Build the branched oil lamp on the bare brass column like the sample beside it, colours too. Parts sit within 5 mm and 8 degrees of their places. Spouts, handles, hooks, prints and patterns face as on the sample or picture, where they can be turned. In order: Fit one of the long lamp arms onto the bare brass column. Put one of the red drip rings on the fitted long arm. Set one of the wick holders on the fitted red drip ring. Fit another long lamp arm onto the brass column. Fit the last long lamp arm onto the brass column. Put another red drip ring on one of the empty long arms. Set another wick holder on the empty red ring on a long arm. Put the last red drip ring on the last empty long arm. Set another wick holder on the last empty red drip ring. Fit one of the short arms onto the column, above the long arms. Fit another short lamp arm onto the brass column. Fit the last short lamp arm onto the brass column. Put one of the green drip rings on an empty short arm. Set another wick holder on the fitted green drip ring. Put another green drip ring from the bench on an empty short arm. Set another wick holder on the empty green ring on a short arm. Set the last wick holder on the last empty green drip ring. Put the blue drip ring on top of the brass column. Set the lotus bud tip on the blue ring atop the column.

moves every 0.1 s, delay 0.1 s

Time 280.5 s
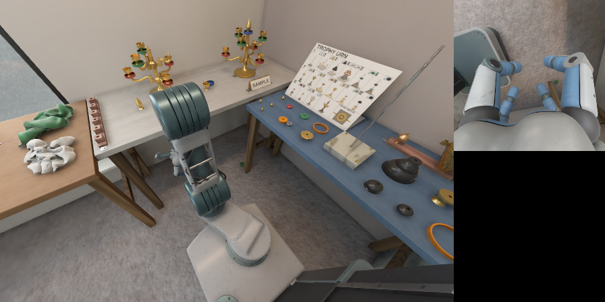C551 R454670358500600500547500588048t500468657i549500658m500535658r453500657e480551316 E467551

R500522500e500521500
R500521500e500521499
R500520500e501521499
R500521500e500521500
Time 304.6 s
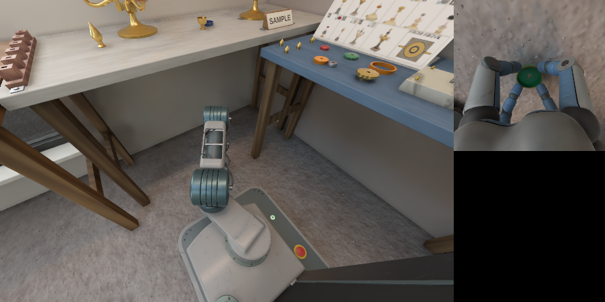C551 R495733397500600500577500563049t500466657i534500657m500534657r466500658e494601370 E467551

B461500507
B469500504
B478500503
B487500503
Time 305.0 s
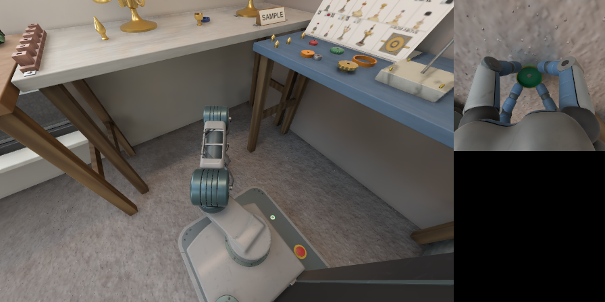C551 R495733397500600500577500564049t500466657i534500657m500534657r466500658e494601370 E467551

hold
hold
B500500500
R500499500
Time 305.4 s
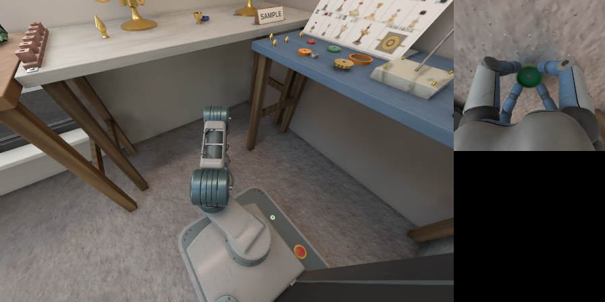C551 R495733397500600500577500564049t500466657i534500657m500534657r466500658e494601370 E467551

R500496500e500496500
R500493500e500493500
R500489500e500489500
R500486500t500511496i483499494m499481493r520499492e500486500
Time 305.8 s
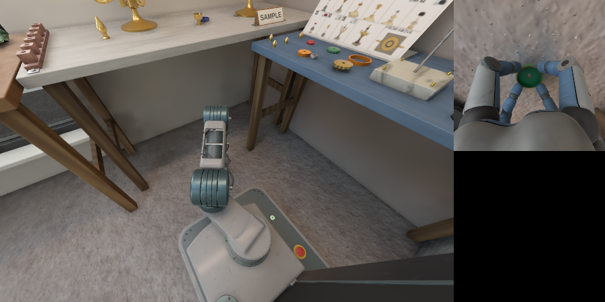C551 R495733397500600500577500564049t500466657i534500657m500534657r466500658e494601370 E467551

R500483500e500483500
R500481500e500481500
R500478500e500478499
R500477500e500478498
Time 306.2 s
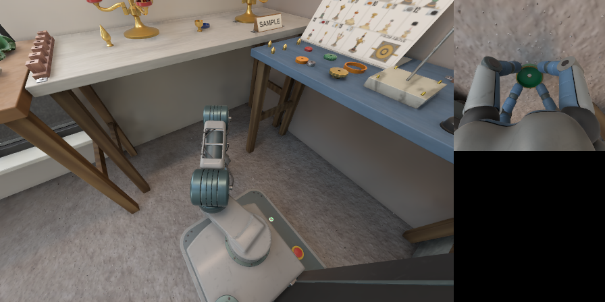C551 R495733397500600500577500564049t500466657i534500657m500534657r466500657e494600370 E467551

R500481500e500481499
R500484499e500484500
R500485500e500485501
R500482500e500482500
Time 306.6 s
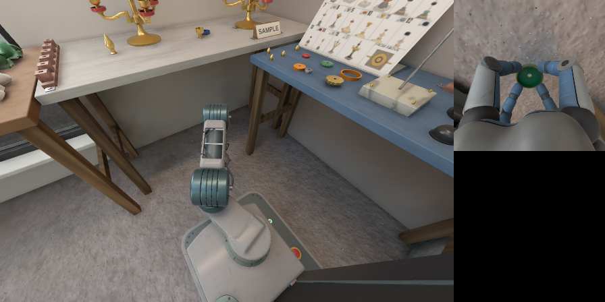C551 R495731397500600500577500564049t500466657i534500657m500534657r466500657e494599369 E467551

R500483500e500483500
R500483500e500484500
R500485500e500485501
R500481500e500481500
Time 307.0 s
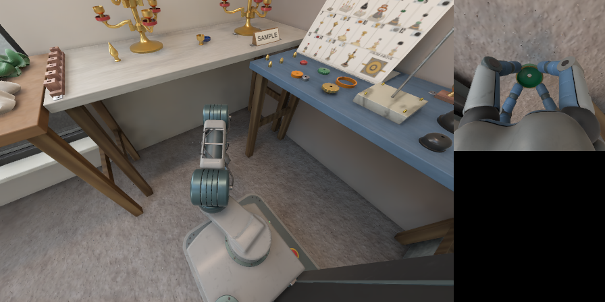C551 R495731397500600500577500564049t500466657i534500657m500534657r466500657e494599369 E467551

R500481500e500481500
R500481500e500481500
R500480500e500480500
R500479500e500479500
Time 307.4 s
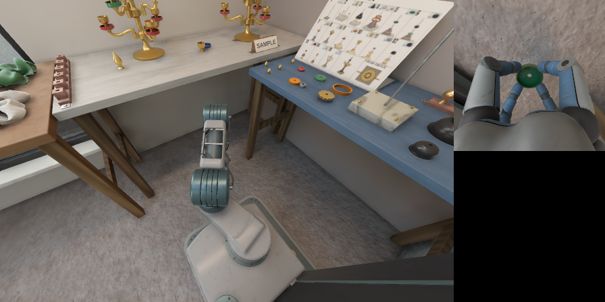C551 R495731397500600500577500564049t500466657i534500657m500534657r466500657e494599369 E467551

R500480500e500480500
R500481500e500481500
R500482500e500482500
R500482500e500482500
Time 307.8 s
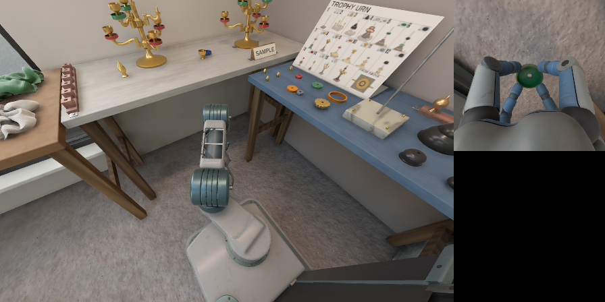C551 R495731397500600500577500564049t500466657i534500657m500534657r466500657e494599370 E467551

R500482500e500482500
R500481500e500481500
R500481500e500480500
R500480500e500480500
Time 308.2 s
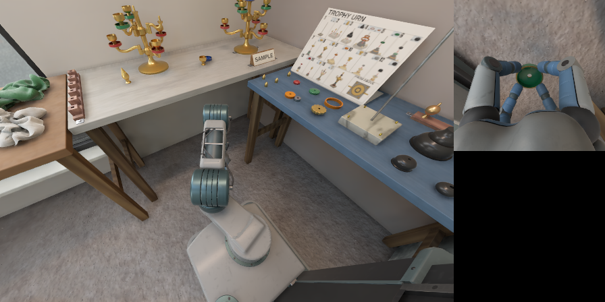C551 R495731397500600500577500564049t500466657i534500657m500534657r466500657e494599369 E467551

R500482500e500482500
R500483500e500483500
R500482500e500482500
R500481500e500480500
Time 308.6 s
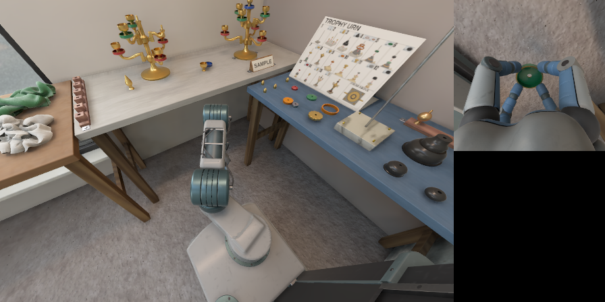C551 R495731397500600500577500564049t500466657i534500657m500534657r466500657e494599370 E467551

R500480500e500481500
R500482500i483499494m499481493r520499492e500482500
R500482499i483499494m499481493r520499492e500482500
R500482500i483499494m499481493r520499492e500482500
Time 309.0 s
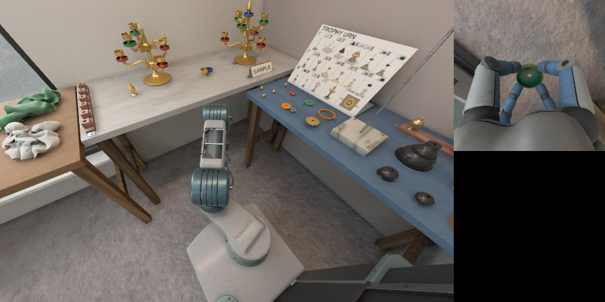C551 R495731397500600500577500564049t500466657i534500657m500534657r466500657e494599370 E467551

R500483500i483499494m499481493r520499492e500483500
R500483500i483499494m499481493r520499492e500483500
R500482500i483499494m499481493r520499492e500482500
R500482500i483499494m499481493r520499492e500482500
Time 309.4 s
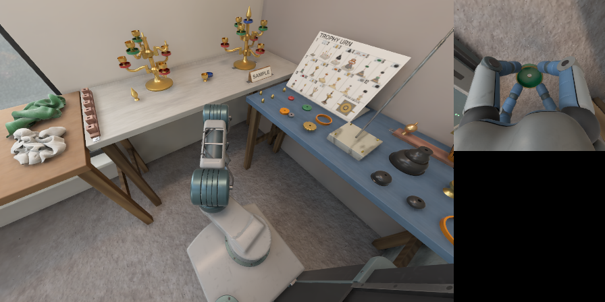C551 R495731397500600500577500564049t500466657i534500657m500534657r466500657e494599370 E467551

R500483500i483499494m499481493r520499492e500483500
R501483500i483499494m499481493r520499492e500484499
R501481500i483499494m499481493r520499492e500481500
R500478500i483499494m499481493r520499492e500478500
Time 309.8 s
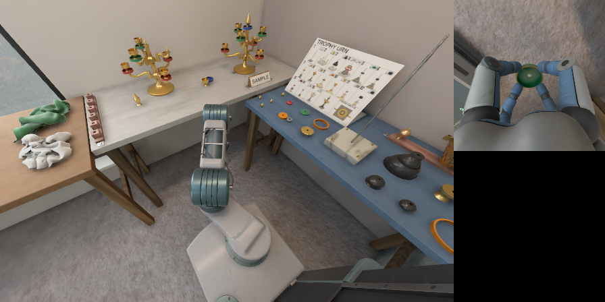C551 R495731397500600500577500564049t500466657i534500657m500534657r466500657e494599369 E467551

R500479500i483499494m499481493r520499492e500479500
R500480500i483499494m499481493r520499492e500480500
R500480500i483499494m499481493r520499492e500480500
R500480500i483499494m499481493r520499492e500480500
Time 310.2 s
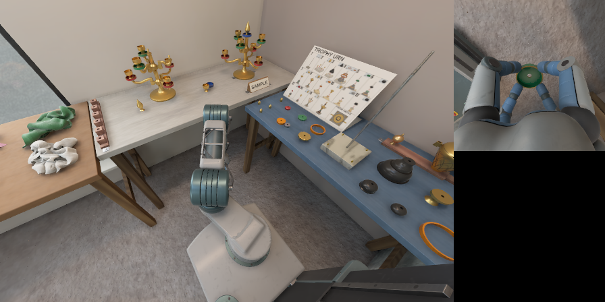C551 R495731397500600500577500564049t500466657i534500657m500534657r466500657e494599369 E467551

R500481500i483499494m499481493r520499492e500481500
R500482500i483499494m499481493r520499492e500482500
R500485500i483498494m499481493r520499492e500485501
R500489500i483498494m499481493r520499492e500488501
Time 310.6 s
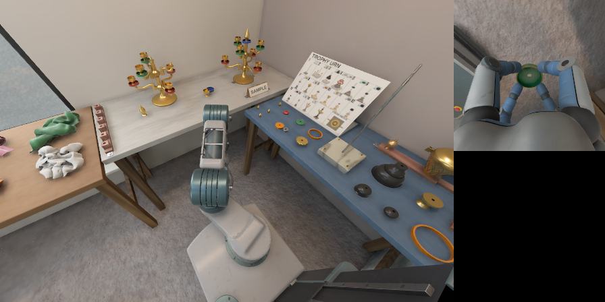C551 R495731397500600500577500564049t500466657i534500657m500534657r466500657e494599370 E467551

R500493500i483498494m499481493r520498492e500492501
R500496500i483498494m499481493r520498492
Ri483498494m499481493r520498492
Ri483498494m499481493r520498492
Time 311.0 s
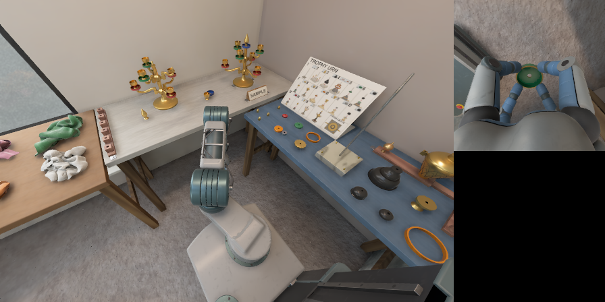C551 R495733397500600500577500564049t500466657i534500657m500534657r466500657e494601370 E467551

Ri483498494m499481493r520498492
Ri483498494m499481493r520498492
Ri483498494m499481493r520498492
R500498500i483498494m499481493r520498492
R500493500i483498494m499481493r520498492e500494500
R500487500i483498494m499481493r520498492e500487500
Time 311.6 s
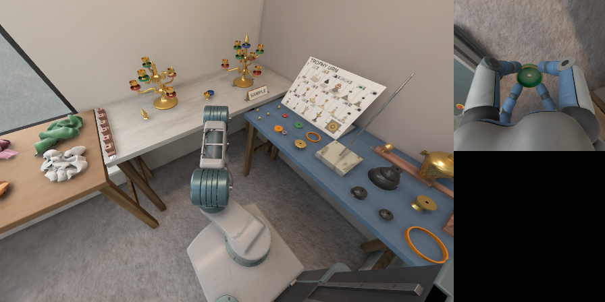C551 R495733397500600500577500564049t500466657i534500657m500534657r466500657e494601370 E467551

R500482501i483498494m499481493r520498492e500482500
R500478500i483498494m499481493r520498492e500478499
R500477500i483498494m499481493r520498492e500477499
R500477500i483498494m499481493r520498492e500478500
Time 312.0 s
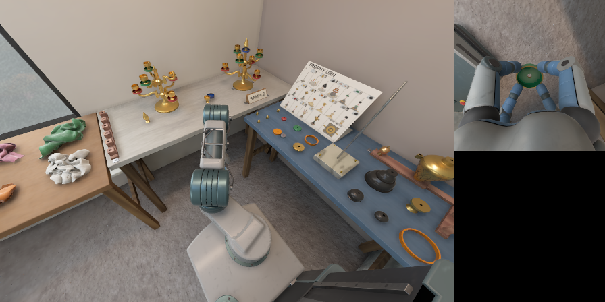C551 R495731397500600500577500564049t500466657i534500657m500534657r466500657e494601370 E467551

R500479500i483498494m499481493r520498492e500479500
R500481500i483498494m499481493r520498492e500481500
R500482499i483498494m499481493r520498492e500482500
R500481499i483498494m499481493r520498492e500481500
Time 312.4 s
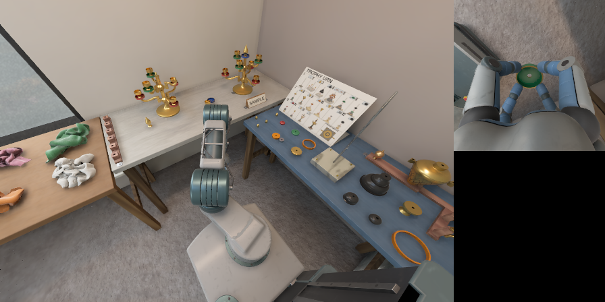C551 R495731397500600500577500564049t500466657i534500657m500534657r466500657e494600370 E467551

R500480500i483498494m499481493r520498492e500481500
R500481500i483498494m499481493r520498492e500482500
R500482500i483498494m499481493r520498492e500483500
R500484500i483498494m499481493r520498492e500484500
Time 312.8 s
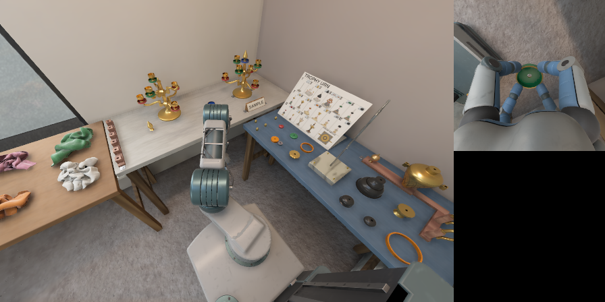C551 R495731397500600500577500564049t500466657i534500657m500534657r466500657e494600369 E467551

R500484500i483498494m499481493r520498492e499484499
R500481500i483498494m499481493r520498492e500481500
R500479500i483498494m499481493r520498492e500479500
R500481500i483498494m499481493r520498492e500481501
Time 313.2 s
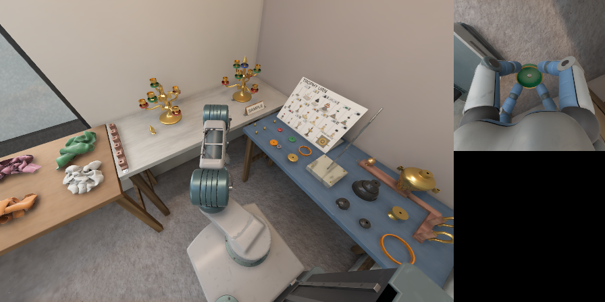C551 R495731397500600500577500564049t500466657i534500657m500534657r466500657e494600369 E467551

R500480500i483498494m499481493r520498491e500480501
R500481500i483498494m499481493r520498491e500481501
R500485500i483498494m499481493r520498492e500485501
R500492500i483498494m499481493r520498492e500491501
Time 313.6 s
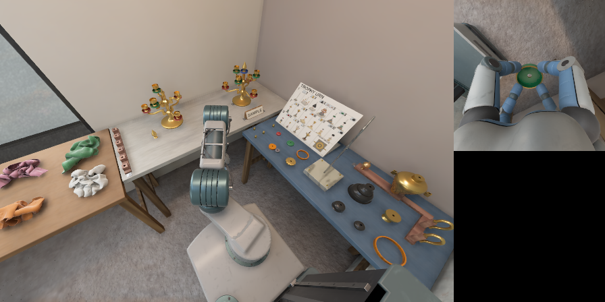C551 R495733397500600499577500564049t500466657i534500657m500534657r467500657e494601370 E467551

Ri483498494m499481493r520498492
Ri483498494m499481493r520498492
Ri483498494m499481493r520498492
Ri483498494m499481493r520498492
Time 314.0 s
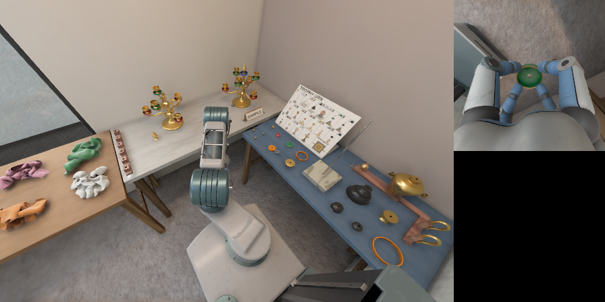C551 R495734397500600500577500564049t500466657i534500657m500534657r467500657e494602370 E467551

Ri483498494m499481493r520498492
R499496499i483498494m499481493r520498492
R497488496500499500500i483498494m499481493r520498492
R494478491500498500500i483498494m499481493r520498492
R491466486500497500500i483498494m499481493r520498492
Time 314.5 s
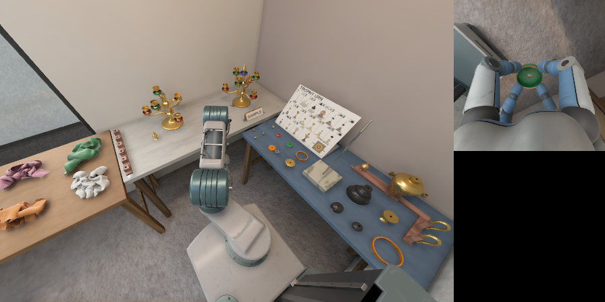C551 R494732396500600500577500564049t500466657i534500657m500534657r467500657e493600369 E467551

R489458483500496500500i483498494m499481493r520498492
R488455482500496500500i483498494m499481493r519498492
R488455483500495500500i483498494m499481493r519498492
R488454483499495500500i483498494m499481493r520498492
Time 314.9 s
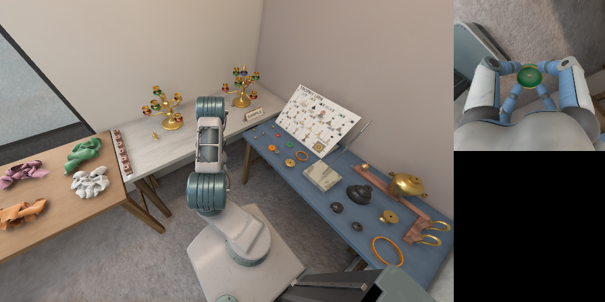C551 R490715390500600501573500568049t500466657i534500657m500534657r467500657e490584360 E467551

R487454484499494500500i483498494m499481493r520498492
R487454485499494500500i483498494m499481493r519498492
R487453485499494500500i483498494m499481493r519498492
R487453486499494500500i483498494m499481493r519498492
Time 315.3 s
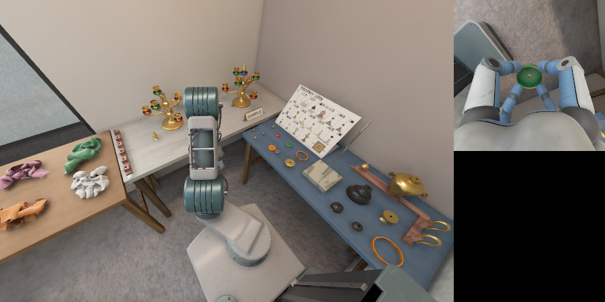C551 R485696383500600501568500574049t500466657i534500657m500534657r467500657e486568346 E467551

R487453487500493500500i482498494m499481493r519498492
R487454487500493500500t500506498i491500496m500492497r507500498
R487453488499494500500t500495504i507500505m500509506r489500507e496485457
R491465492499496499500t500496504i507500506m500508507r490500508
